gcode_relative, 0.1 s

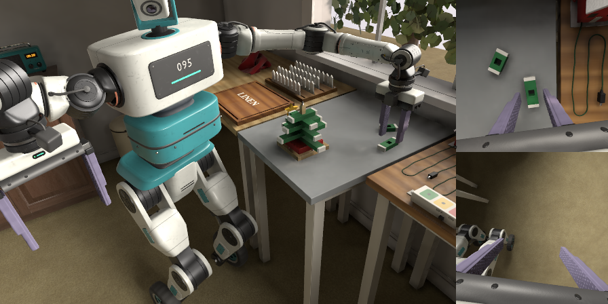R 289 -418 252, 0 0 -100, 0 -100 0, 128. L 521 492 45, 0 0 -100, 97 -25 0, 51. Base. Camera 831 -490 653, -63 55 -55, 71 70 -11

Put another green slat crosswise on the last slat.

T2 G91 G1 X-0.8 Y-0.2 Z-8.8
